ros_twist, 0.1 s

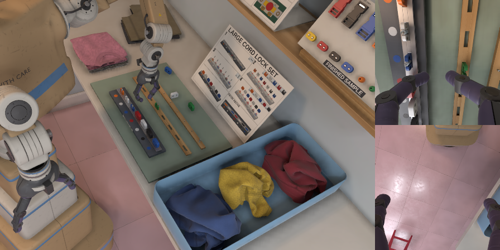R 388 -130 350, 0 0 -100, 0 100 0, 126, tips 0 -74 146, 0 74 147. L 138 488 83, -1 -4 -100, 29 96 -4, 22, tips 0 19 146, 0 -19 146. Base. Camera 812 -316 1153, -33 57 -75, 77 63 14

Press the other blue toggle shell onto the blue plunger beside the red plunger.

right_twist: {linear: {x: 0.000, y: 0.000, z: 0.000}, angular: {x: 0.00, y: 0.00, z: 0.00}}
right_gripper: {position: 0.126}
right_thumb: {thumb_x: 0.000, thumb_y: 0.000, thumb_z: 0.000}
right_index: {index_x: 0.000, index_y: 0.000, index_z: 0.000}
left_twist: {linear: {x: -0.078, y: 0.215, z: -0.003}, angular: {x: 0.02, y: 0.01, z: 0.26}}
left_gripper: {position: 0.022}
left_thumb: {thumb_x: 0.000, thumb_y: 0.000, thumb_z: 0.000}
left_index: {index_x: 0.000, index_y: 0.000, index_z: 0.000}
cmd_vel: {linear: {x: 0.000, y: 0.000}, angular: {z: 0.00}}
